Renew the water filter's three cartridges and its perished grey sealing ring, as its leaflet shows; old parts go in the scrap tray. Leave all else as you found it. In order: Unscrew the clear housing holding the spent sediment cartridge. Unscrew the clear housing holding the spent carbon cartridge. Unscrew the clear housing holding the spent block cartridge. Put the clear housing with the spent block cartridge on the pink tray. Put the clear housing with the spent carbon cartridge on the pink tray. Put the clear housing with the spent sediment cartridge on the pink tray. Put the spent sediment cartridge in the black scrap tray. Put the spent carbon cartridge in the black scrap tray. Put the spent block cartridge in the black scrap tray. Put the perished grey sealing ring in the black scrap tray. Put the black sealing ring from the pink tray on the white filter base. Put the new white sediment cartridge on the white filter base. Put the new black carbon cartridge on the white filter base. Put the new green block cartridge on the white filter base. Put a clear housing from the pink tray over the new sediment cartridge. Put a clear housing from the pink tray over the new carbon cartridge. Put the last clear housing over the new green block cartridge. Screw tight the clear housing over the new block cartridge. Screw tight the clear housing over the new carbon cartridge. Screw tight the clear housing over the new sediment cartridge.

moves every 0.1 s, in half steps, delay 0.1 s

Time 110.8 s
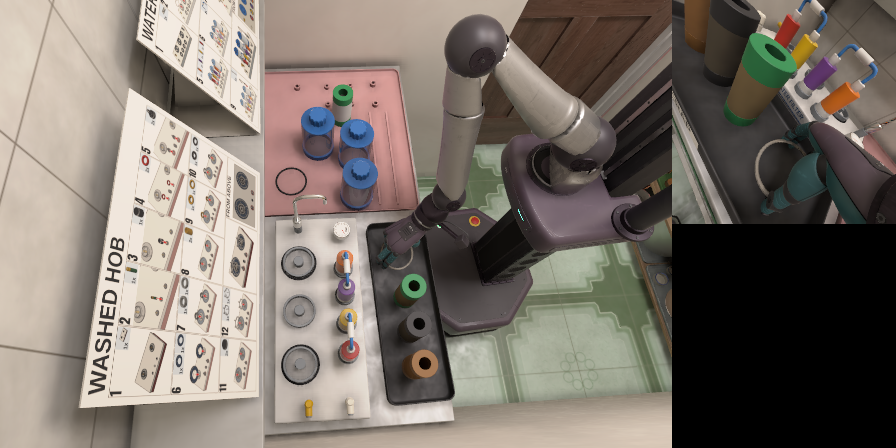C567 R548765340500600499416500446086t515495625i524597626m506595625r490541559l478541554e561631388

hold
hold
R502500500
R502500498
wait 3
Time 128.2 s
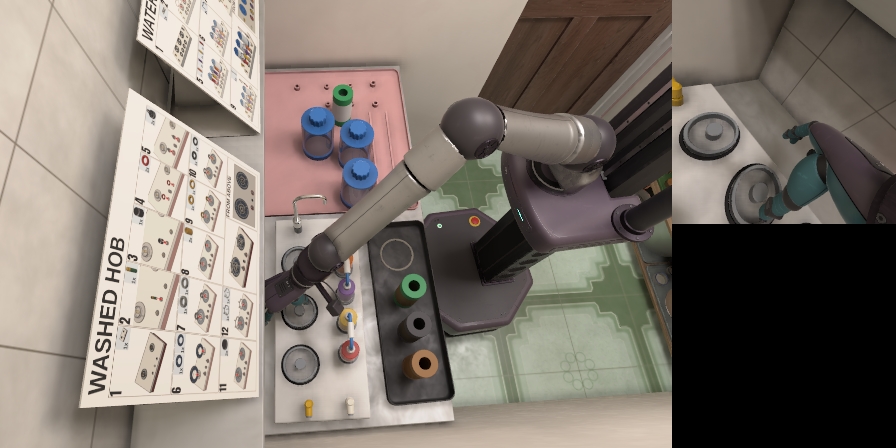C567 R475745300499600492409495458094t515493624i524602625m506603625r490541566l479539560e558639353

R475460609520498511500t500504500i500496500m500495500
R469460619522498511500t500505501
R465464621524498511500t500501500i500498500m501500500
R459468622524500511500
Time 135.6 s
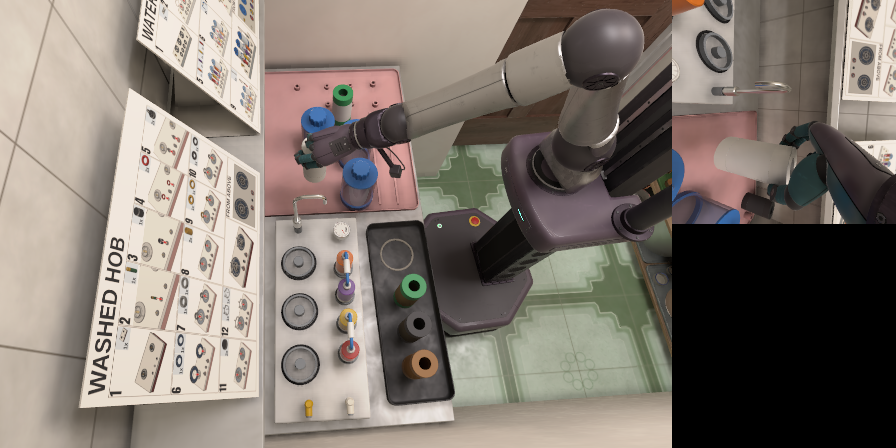C567 R496707382455570555422499437050t515514624i524580625m506578625r490542556l478541551e598601357

R580452409500494498500
R564456411500494498500
R548458408
R534460403500496498500
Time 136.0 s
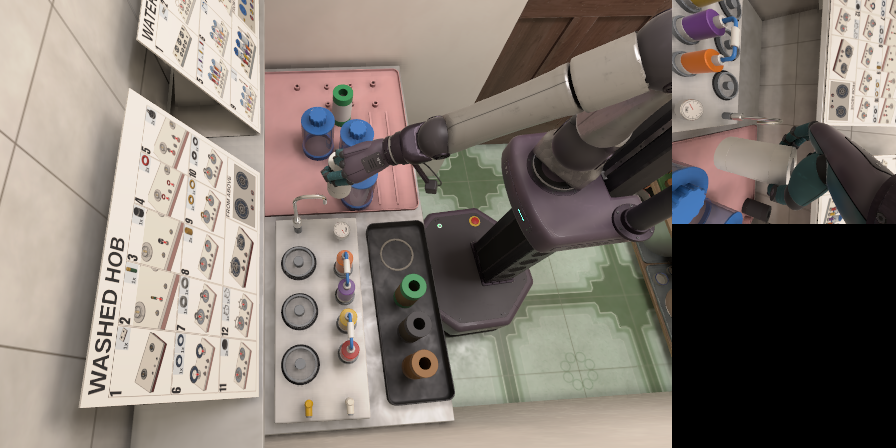C567 R508700369454571554424499435050t515514624i524580625m506578625r490542556l478541551e611597353

R522460397500494500500
R507462384500494500500
R493466376500494500500
R477476369500494500500
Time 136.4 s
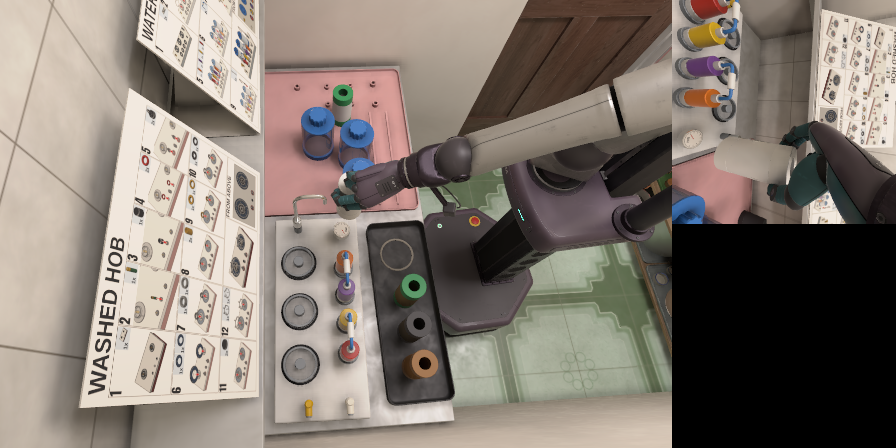C567 R513694351453571552426500433050t515514624i524580625m506578625r490542556l478541551e623598343

R463488368
R453500372500496502500
R447512376500496500500
R445522378500494500500
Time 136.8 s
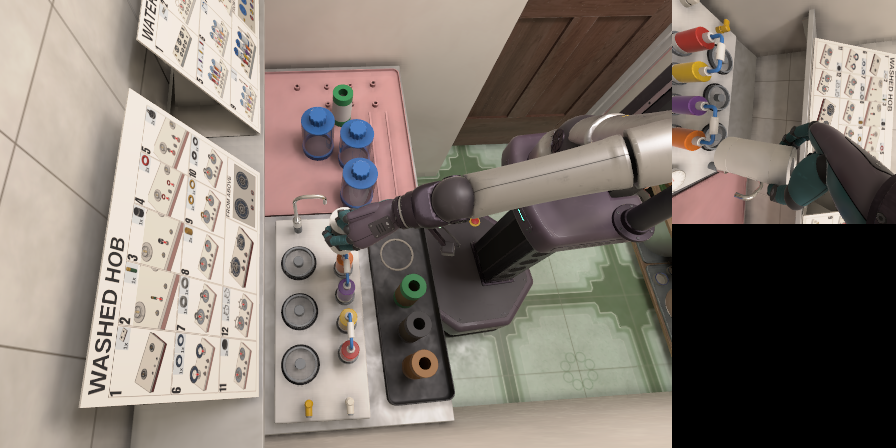C567 R507691329451571551428500431050t515514624i524580625m506578625r490542556l478541551e626607326

R443530380
R447538382e465588419
R451546382500496502500e467594421
R457552382498494502500e469600427
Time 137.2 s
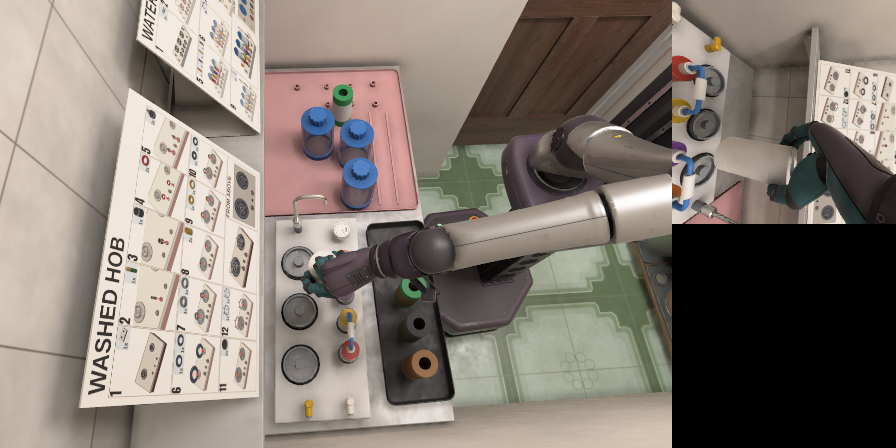C567 R497696307450571551429501430050t515514624i524580625m506578625r490542556l478541551e620620311

R461556384e469602435
R465562386498494500500e468606441
R468570391e468610449
R474578399500496500500
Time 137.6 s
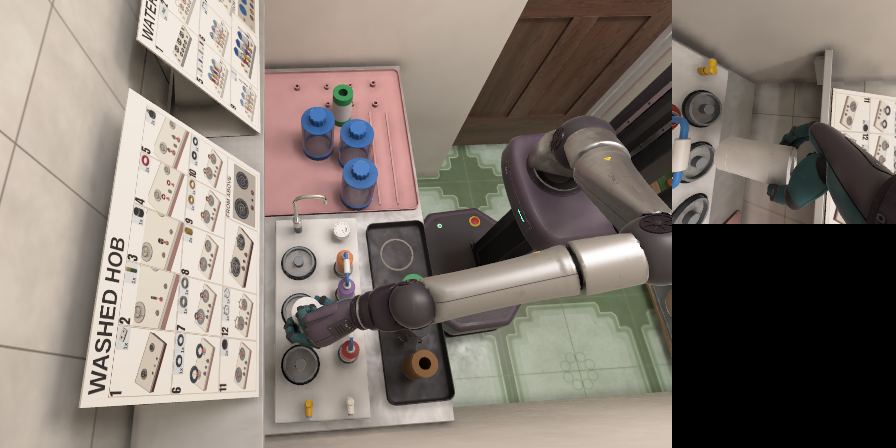C567 R489707284449571549431500428050t515514624i524580625m506578625r490542556l478541551e614642297

R480586411500496502500
R488582441
R495570470
R500544492
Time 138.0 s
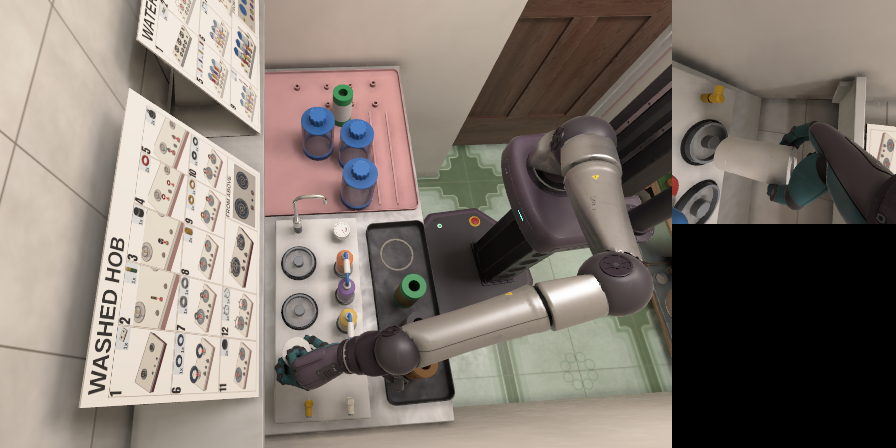C567 R485722270448570548432500426050t515514624i524580625m506578625r490542556l478541551e610658292

hold
hold
hold
hold
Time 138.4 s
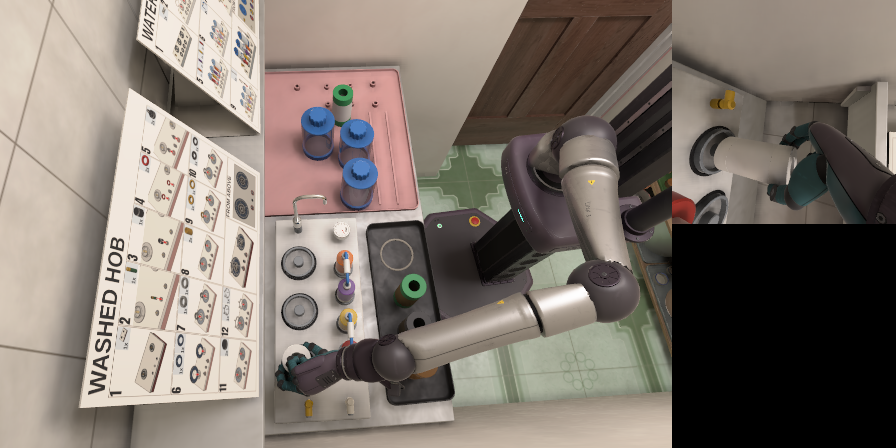C567 R485726269447570548433500426050t515514624i524580625m506578625r490542556l478541551e610660292

hold
hold
Rt501529494r500501500
R502496504
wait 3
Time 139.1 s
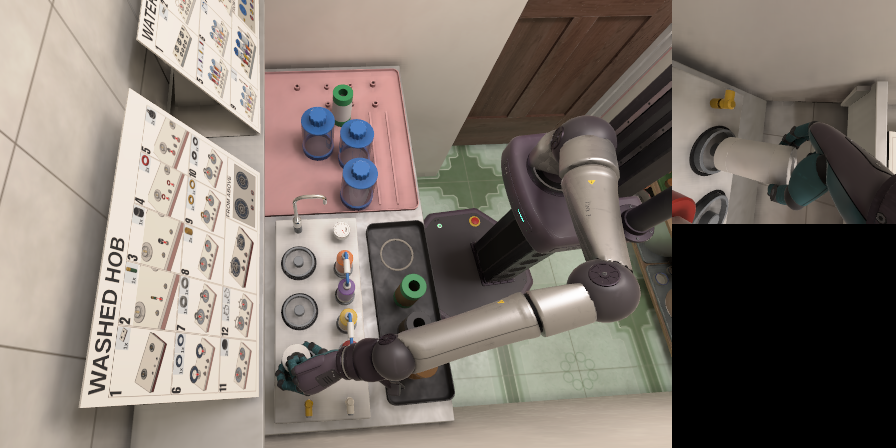C567 R485726270448570548433500426050t514514624i524580625m506578625r490543556l478541551e610659292

hold
R502502502
R504506500
R504508500
R504510500
R502510502
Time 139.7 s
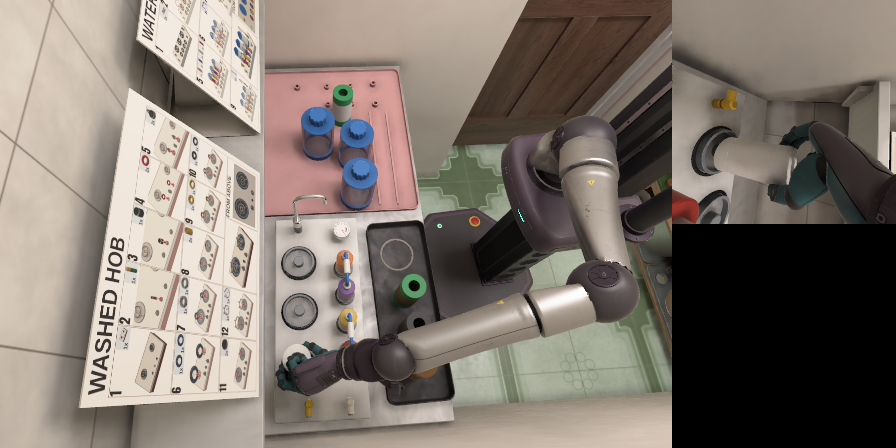C567 R485727269448570548433500426050t514514624i524580625m506578625r490543556l478541551e610660292

R502512502
R502512502
R502512502
R502512502
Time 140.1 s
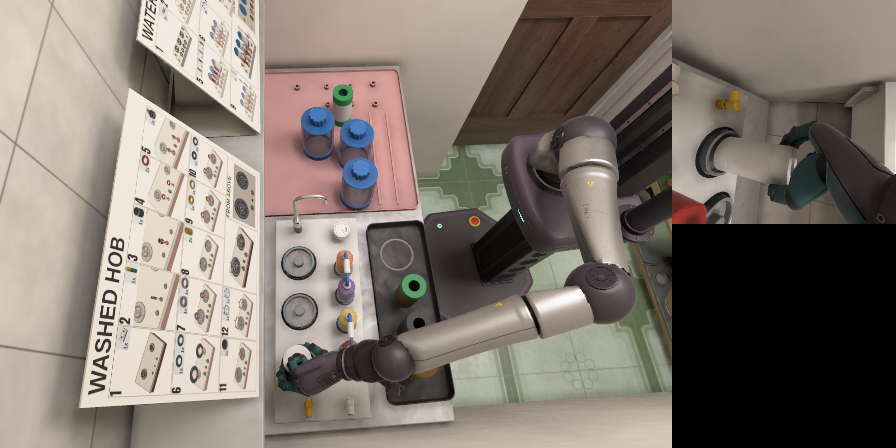C567 R485729269448570548433500426050t514514624i524580625m506578625r490543556l478541551e610662291

R502512502
R502512502
R502512502
R502512504
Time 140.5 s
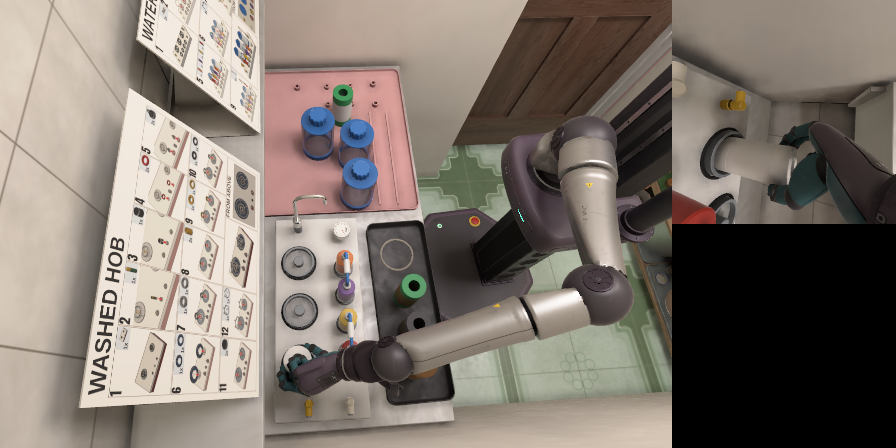C567 R486731269447570548433500426050t514514624i524580625m506578625r490543556l478541551e609663291

R502510504
hold
R502502502
hold
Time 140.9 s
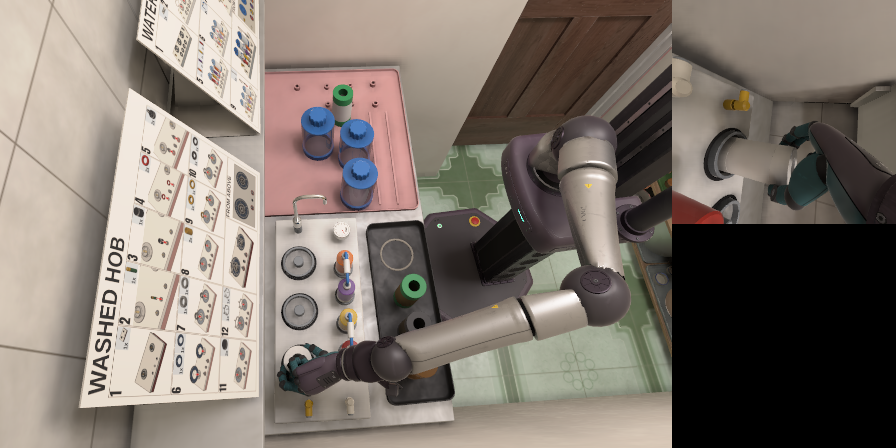C567 R486733269447570548433500426050t514514624i524580625m506578625r490543556l478541551e609664291

Rt503530494
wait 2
Rt502515498i499492499m500493499
R506496500t500500499i500500501m500499500
R518480489t500498500i500502500m500502500
R533458475t500496500i500504500m500504500
R548436464t500490500i500510499m500511500r500499502l500499501
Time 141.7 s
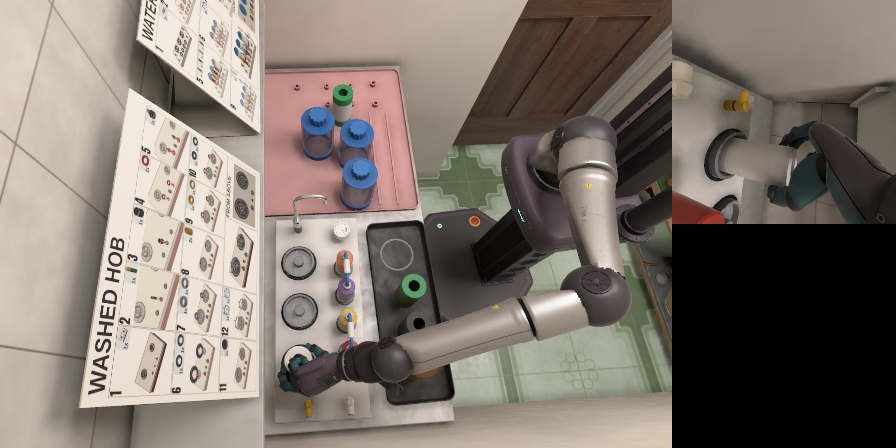C567 R486733269448571548432500426053t514512624i524581626m506579625r490543556l478541551e610664291

R553422466t501485500i500516499m500515500r500497503l500499504
R544426502t501489500i500510500r500498506l500499503
R530434547t501495500m500506500r500499504l501499506e533432513
R512448593t501500500i500499500m500501500r500500503l501499504e517416525
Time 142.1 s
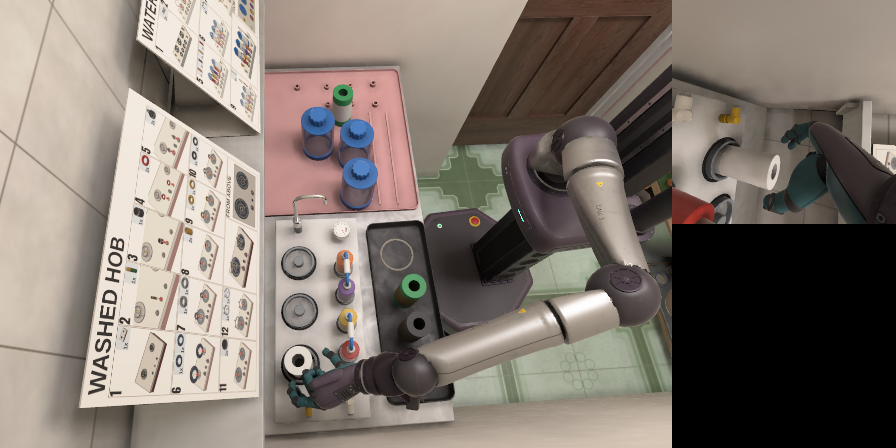C567 R495720264447570548433500426082t514498624i524596625m506594625r490540561l478540554e619655291

R503458614i500499500r500500502l501499504e501404536
R499464626t500501500i500499500r500500502l500500502e486398547
R499464628r500500502e478396559
R499464630r500500502l500500501e473398569
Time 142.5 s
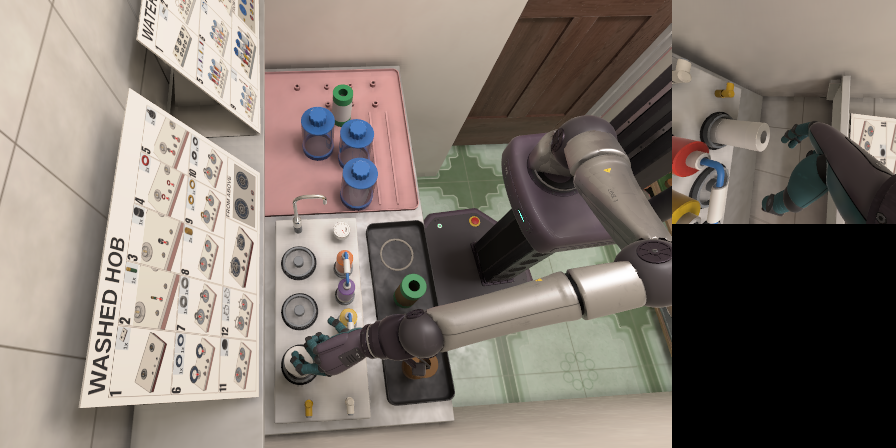C567 R495713283447570548433500426081t515499624i524594625m506595625r490540564l478539559e618637299

R499464630r500500502e467400579
R497466630500498498500e462404587
R497466628
R495466630
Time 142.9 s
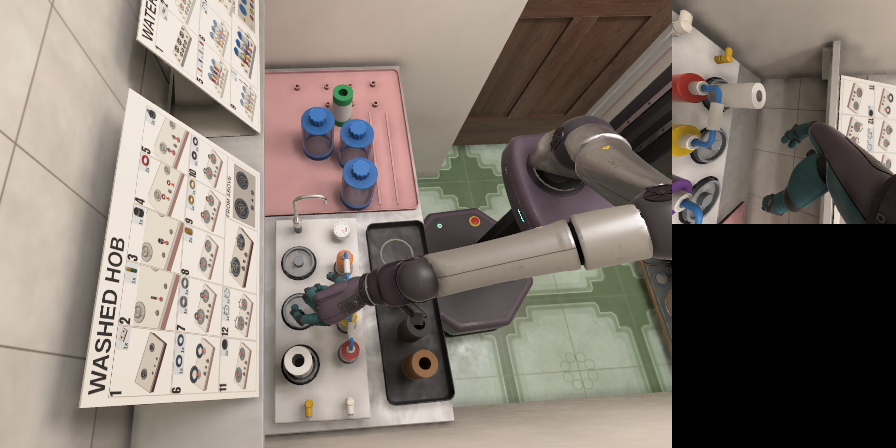C567 R494708302447571547433500426080t515499624i524594625m506595625r490540566l478539560e614624309

R494466634
R495466632e465432613
R495466630e473442613
R495466628e477448617
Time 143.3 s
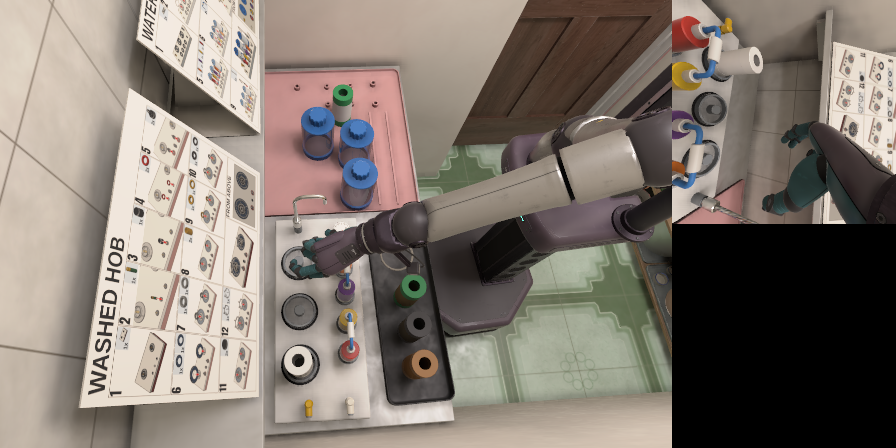C567 R493702327447571547433500426080t515499624i524594625m506595625r490540566l478539560e605607334

R495466628e481454623
R495466624e487462622
R497470614e491470610
R499478578e497482576
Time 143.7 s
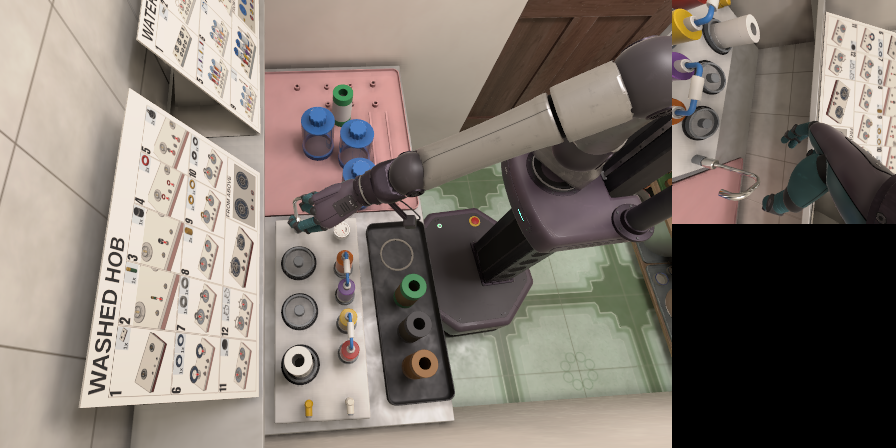C567 R492696348447571547433500426080t515499624i524594625m506595625r490540566l478539560e603600354

Re498492540
hold
hold
hold
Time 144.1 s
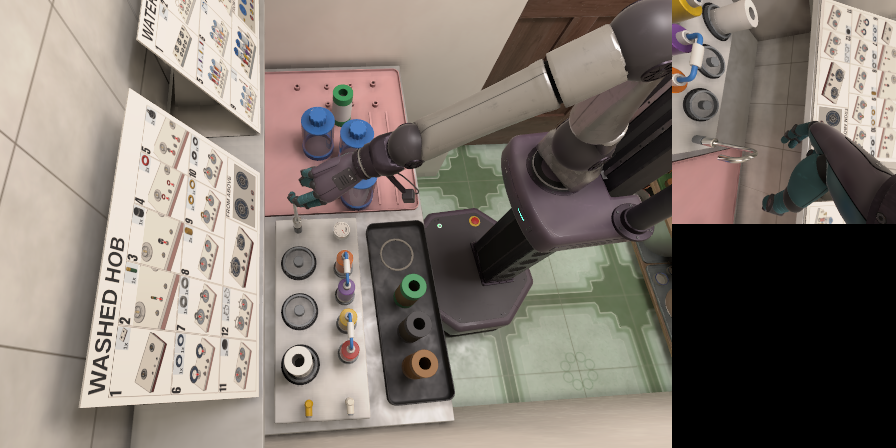C567 R491695356447571547433500426080t515499624i524594625m506595625r490540566l478539560e603599359

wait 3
R502500502
R502502502
hold
R502500502
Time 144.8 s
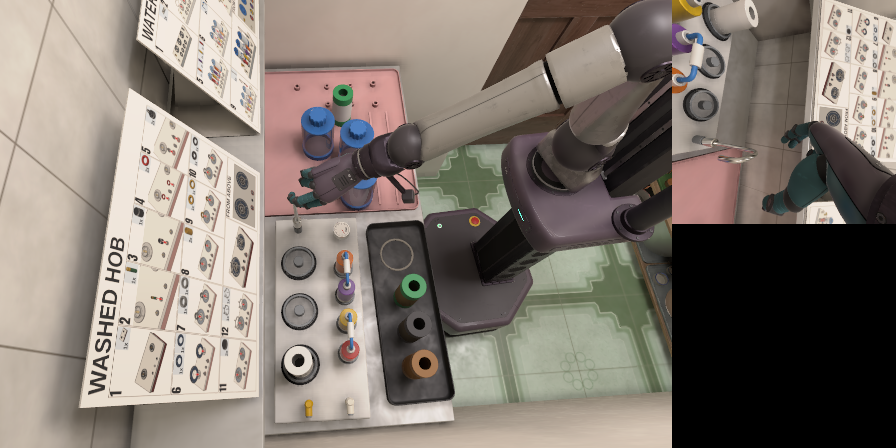C567 R491695355448571547433500426080t515499624i524594625m506595625r490540566l478539560e602599359

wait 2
B500496500
B499484500
B497468500
B496455500
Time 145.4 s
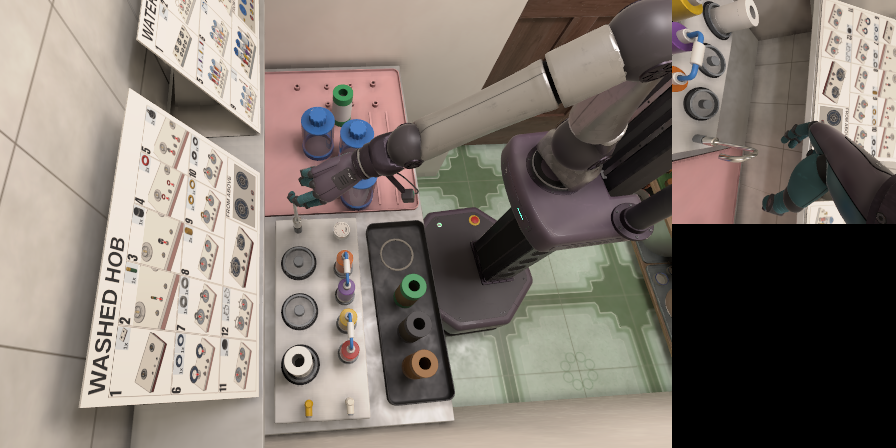C567 R491695358448571548433501426080t515499624i524594625m506595625r490540566l478539560e602599366

B495448500
B495449500
B496456499
B498470499
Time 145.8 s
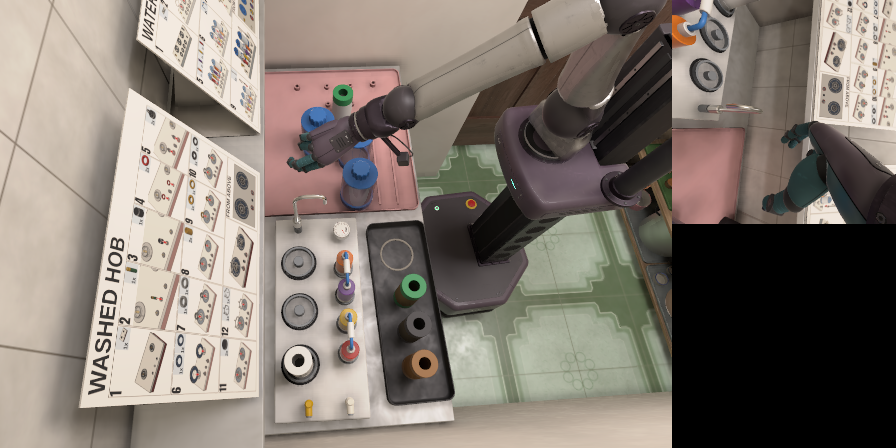C567 R490695379448571547433500426080t515499624i524594625m506595625r490540566l478539560e601599382

B499486500
hold
hold
hold
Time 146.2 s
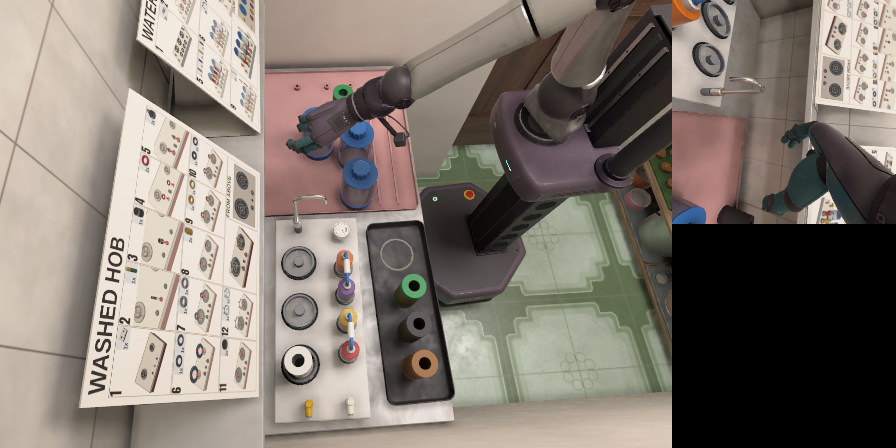C567 R489695387448571547433500426080t515499624i524594625m506595625r490540566l478539560e600599390

hold
hold
hold
hold
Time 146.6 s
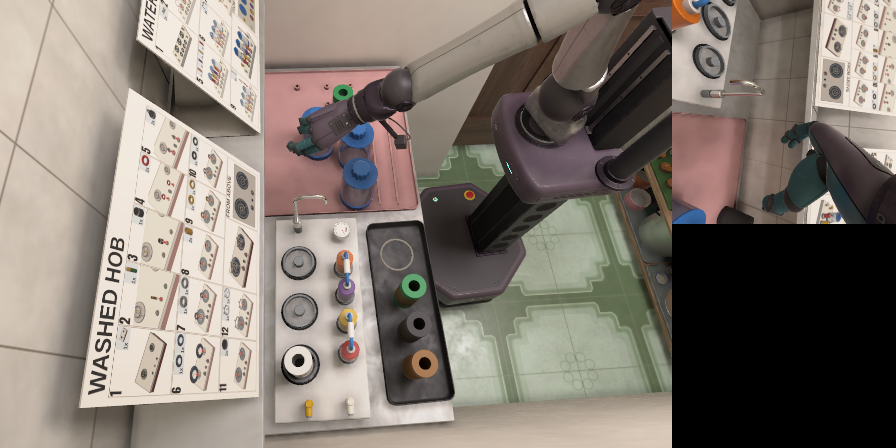C567 R489695387448571547433500426080t515499624i524594625m506595625r490540566l478539560e601599390

R491512522
R478528543
R463550573500498500500
R452564588
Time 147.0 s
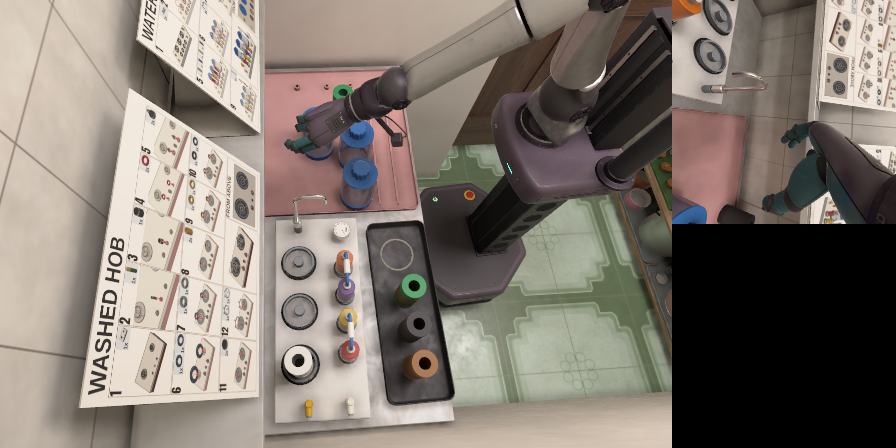C567 R487698391448571547433500426080t515499624i524594625m506595625r490540566l478539560e598600392

R448572600498496502500
R446572604
R444570604
R442568604498498502500
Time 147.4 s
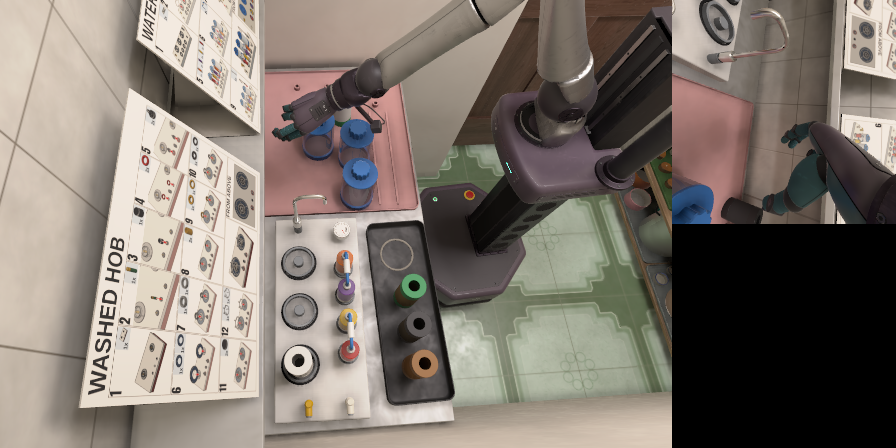C567 R476712409447571546434500424080t515499624i524594625m506595625r490540566l478539560e581608411

R438564604
R432558605
R424550603
R418544601500500500500
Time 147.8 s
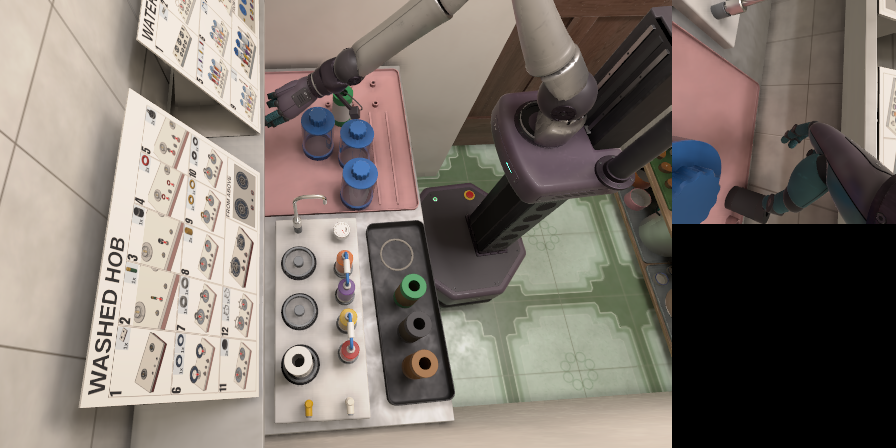C567 R464722427446571546435499424080t515499624i524594625m506595625r490540566l478539560e571621430

R414538599
R412534598500502500500
R412530600
R414526597500504502500
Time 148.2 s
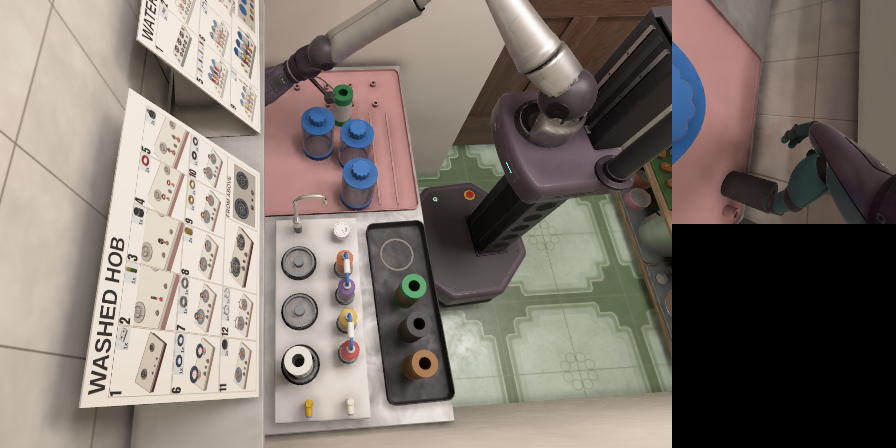C567 R449729443447571546435500424080t515499624i524594625m506595625r490540566l478539560e567642451

R428522587
R445518568
R468512539
R485506517
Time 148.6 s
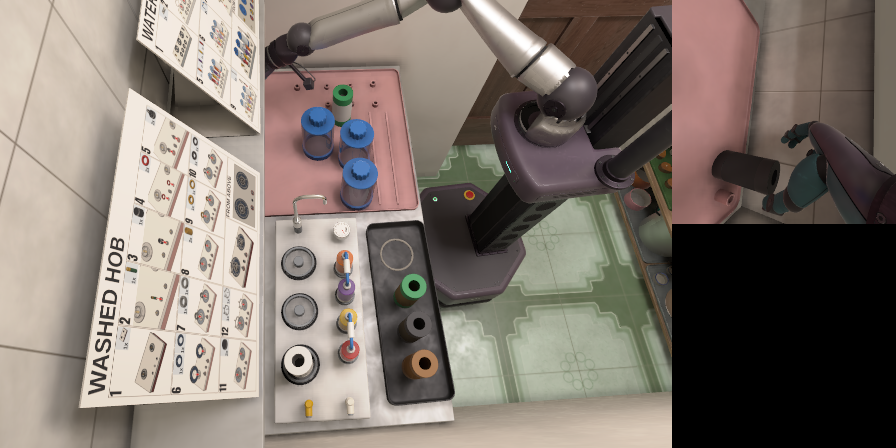C567 R439732456448571547433500426080t515499624i524594625m506595625r490540566l478539560e565660459

hold
hold
hold
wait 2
R502496496
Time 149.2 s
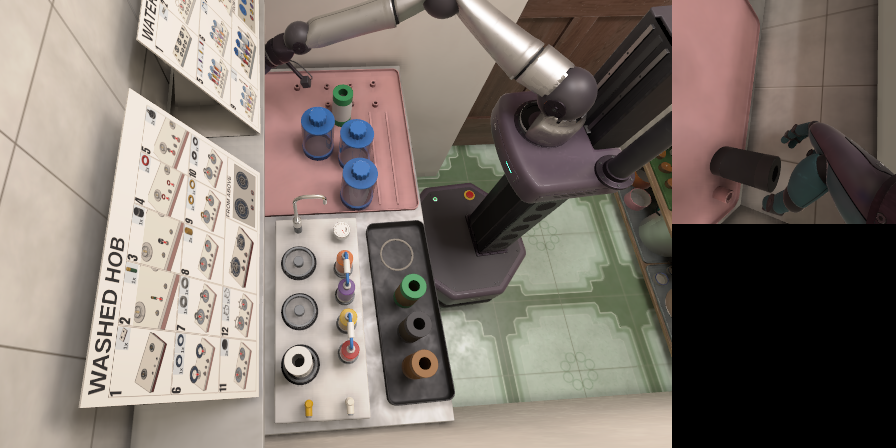C567 R437733457447571547433500425080t515499624i524594625m506595625r490540566l478539560e565665460

R502496494
hold
hold
hold
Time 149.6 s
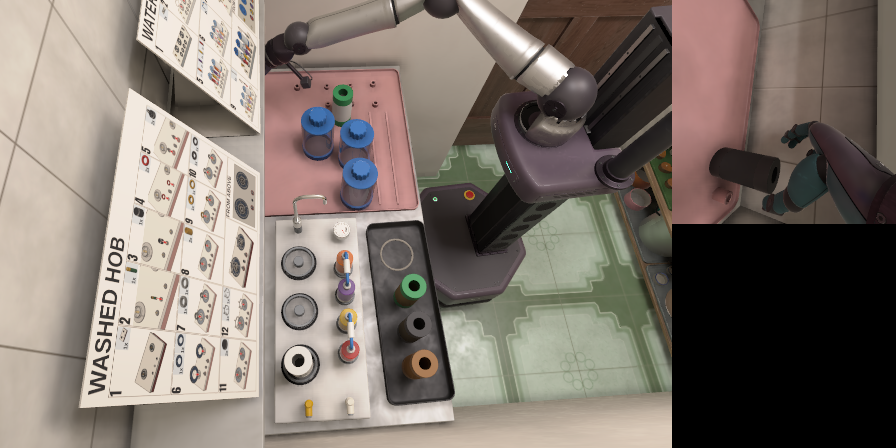C567 R437733456447571547433499425080t515499624i524594625m506595625r490540566l478539560e565664460

R492512510t500503500i500498500m500498500
R481526521t500506500i500495500m500495500
R473540529502502500500
R471540531t500505500i500495500m500495500
R477532523t500505500i500495500m500495500
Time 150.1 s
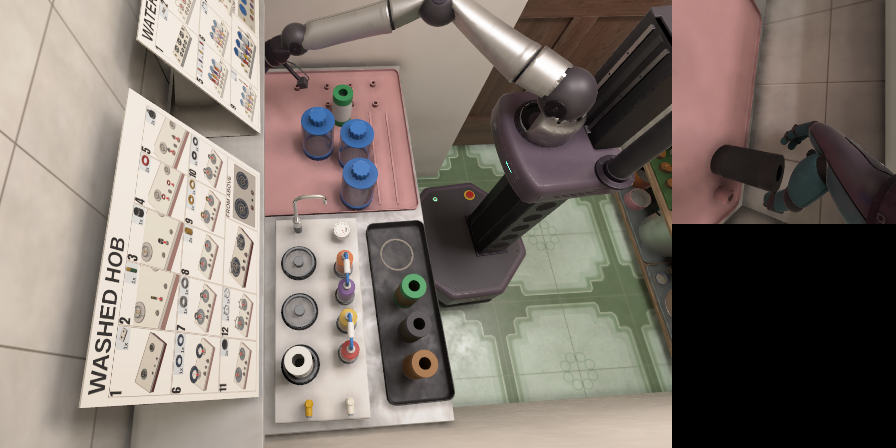C567 R435736459447571547433500426072t515504624i524590625m506591625r490540566l478539560e563671459

R485524517500500500500t500505500i500495500m500495500
R494514510t500505500i500495500m500495500
R498506504t500505500i500495500m500495500
R500502502t500505500i500495500m500495500
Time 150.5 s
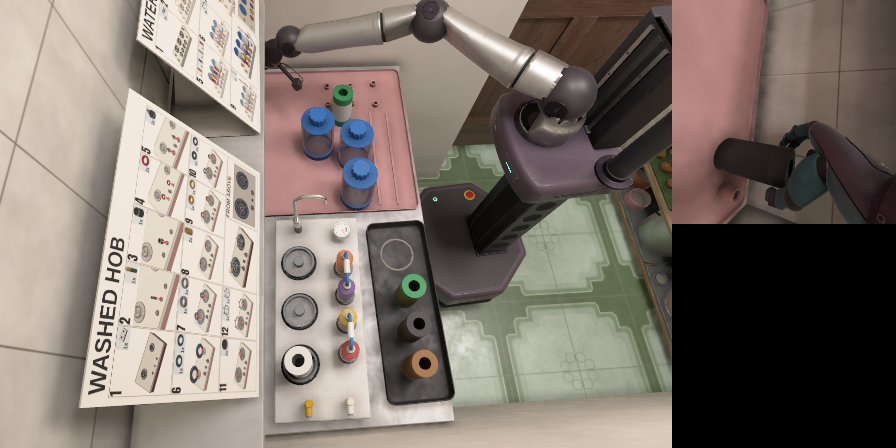C567 R431742463448571547433500426060t515509624i524584625m506585625r490540566l478539560e560680457

Rt500504500i500495500m500495500
Rt500499500i500501500m500495500
Ri500501500m500495500
R502498500t500505500i500497500m500498500
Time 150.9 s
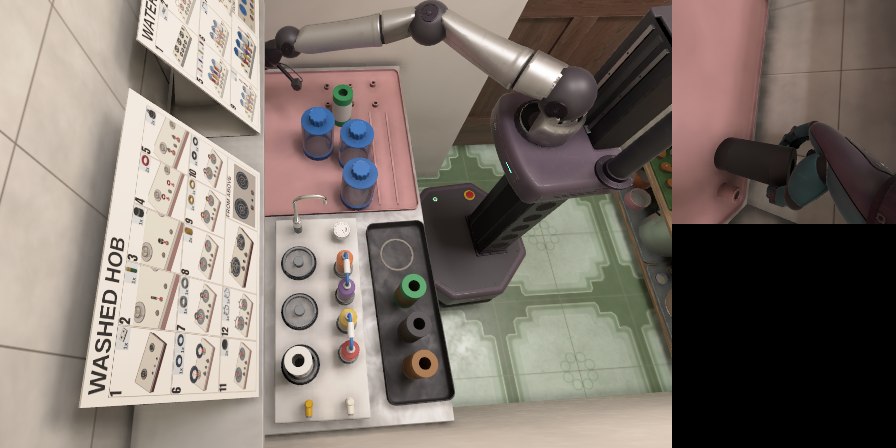C567 R431742463448571547433500426053t515512624i524581625m506579625r490540566l478539560e560681456

Rt501517498i499491499m500493498r500501498l501500498
R502486500t502528495i499486498m500489496r500500497
R502474498t502529494i499486498m500486496l501500497
R502462498t502530494i499484498m500485496r500500497
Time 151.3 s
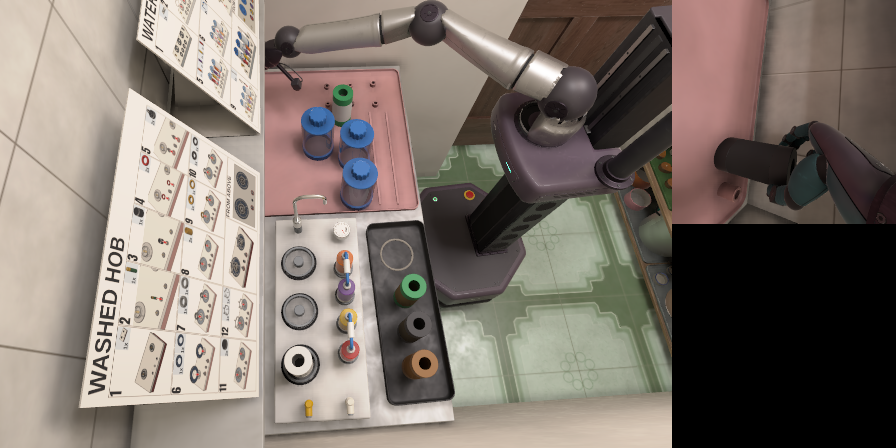C567 R431742463448571547433500426050t515514624i524580625m506577625r490540564l479539558e560680456

R502460498r500500497l501500497
R502470500
R502484498r500500497l500500498
Rl500500498
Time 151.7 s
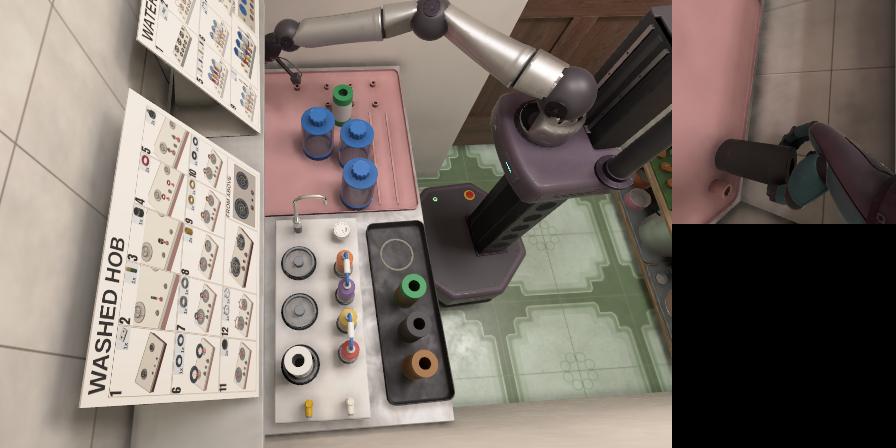C567 R431736463448571547433500426049t515514624i524580625m506577625r490540561l479539555e560677457

hold
Rr500501498l500501498
hold
R513492483500498500500
R528488457500494500500r500501499l500501499
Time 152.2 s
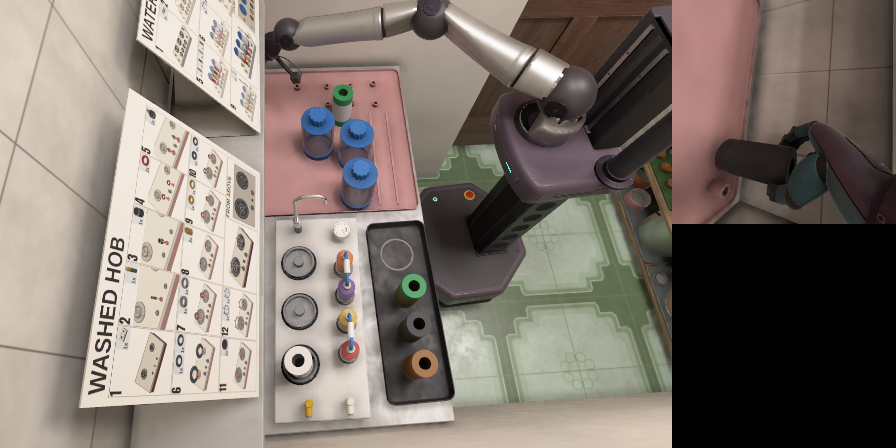C567 R431736463448571547433500426049t515514624i524580625m506577625r490541558l479540552e561676457

R543480426500490500500
R552476400500488500500
R555474384500488500500r499501499l500501499
R553474376500488500500
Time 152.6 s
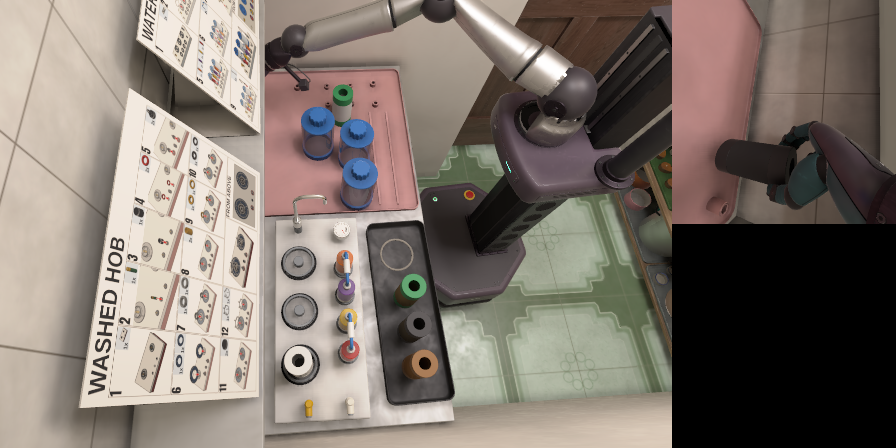C567 R438732448444570544438500422049t515514624i524579625m506577625r490542557l478541551e564662459

R553480374500486500500
R555488374500486498500
R559498376500484498500
R559504378500484498500
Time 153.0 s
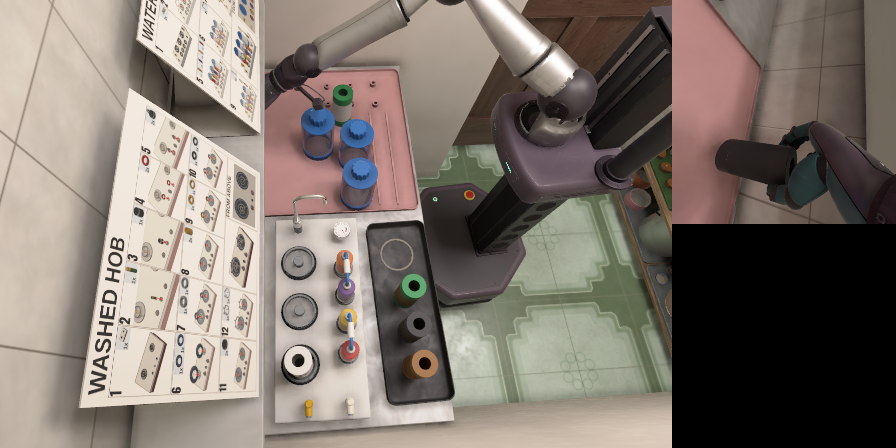C567 R447730426441571539445500417049t515514624i524580625m506577625r490542556l478542551e563644448

R557506378500484500500
R553504374500484500500
R543496372500486500500
R533486371500488500500
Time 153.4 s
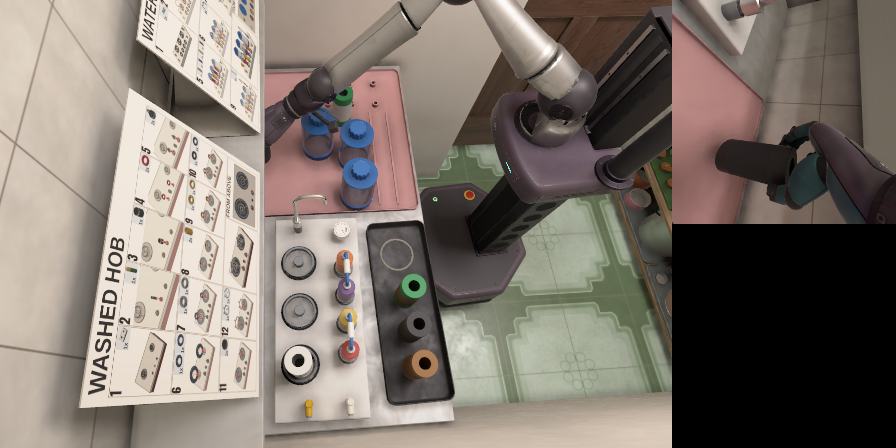C567 R455731405437570533453500412049t516514624i524579625m506577625r490542556l478542551e562633432

R521476369500492500500
R513470368500494500500
R505466368
R501466368
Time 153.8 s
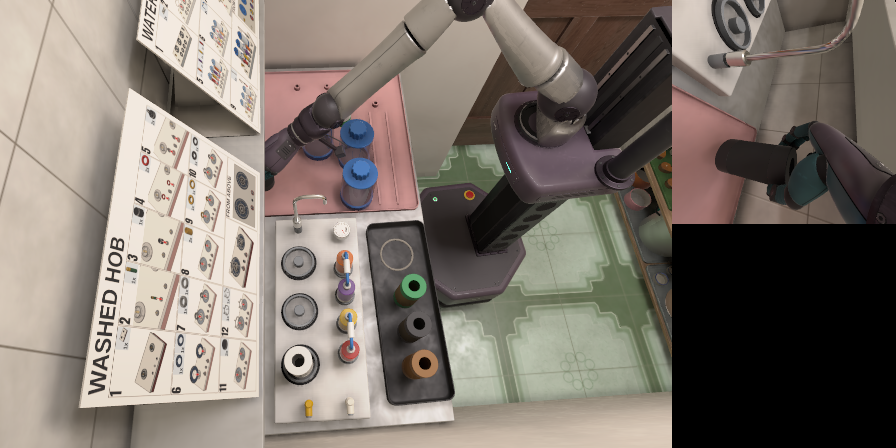C567 R458728382436571531457500410049t515514624i524579625m506577625r490542556l478542551e561627413

R502468366500502500500
R502476366500506500500
R504484364500508500500
R506494364500510500500
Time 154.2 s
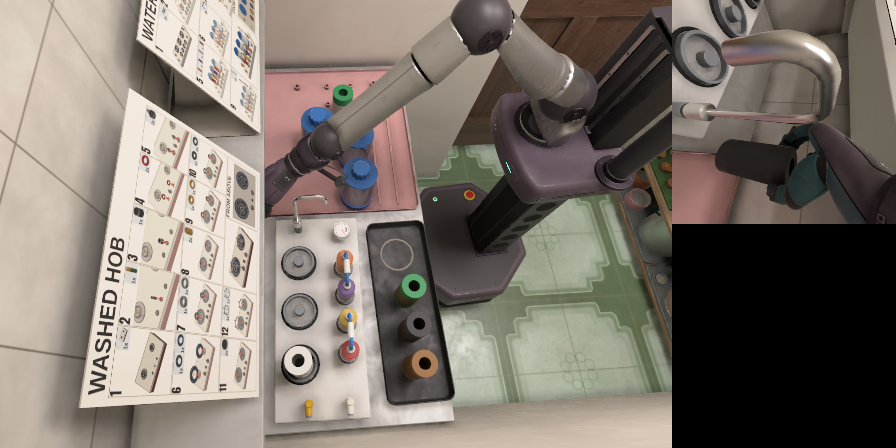C567 R458724359437571532455500411049t515514624i524579625m506577625r490542556l478542551e564626389

R512502364500512500500
R518508365500514502500
R525510367502514502500
R533510367502512502500
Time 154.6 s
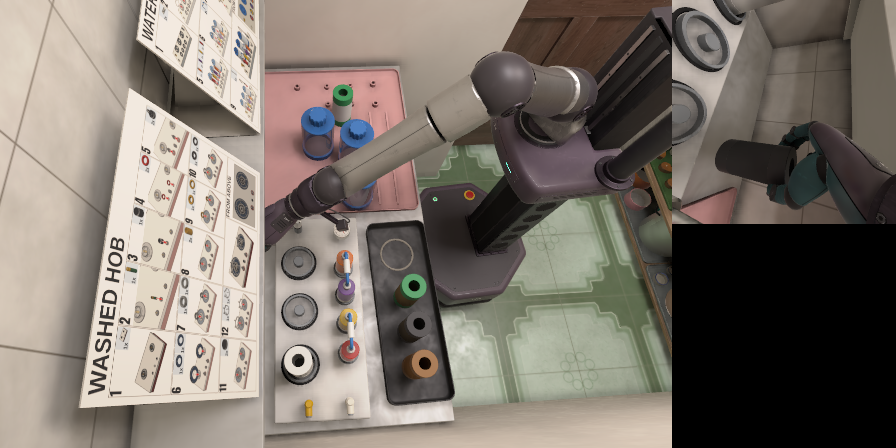C567 R459725339440571536449500414049t516514624i524579625m506577625r490542556l478542551e569630368

R545502372
R557492378
R571478389500498502500
R582466401500492502500
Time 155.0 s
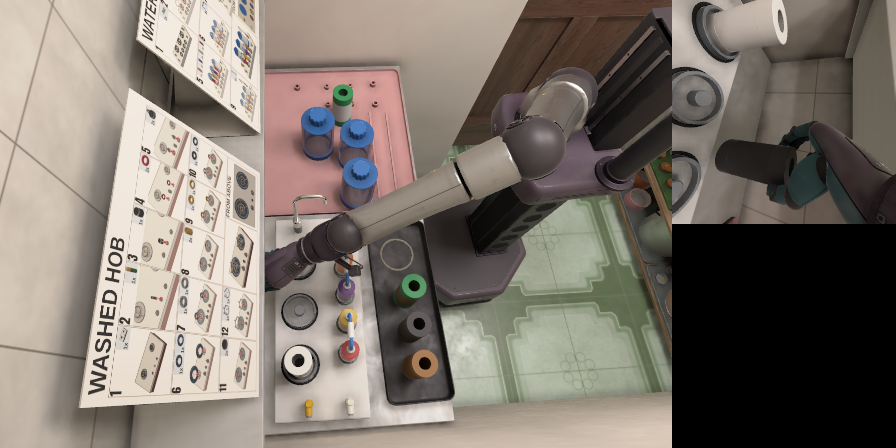C567 R469725314441571539446501416049t516514624i524579625m506577625r490542556l478542551e585640342

R588464416500486500500
R587472432500484500500
R568496451500486500500
R543524472
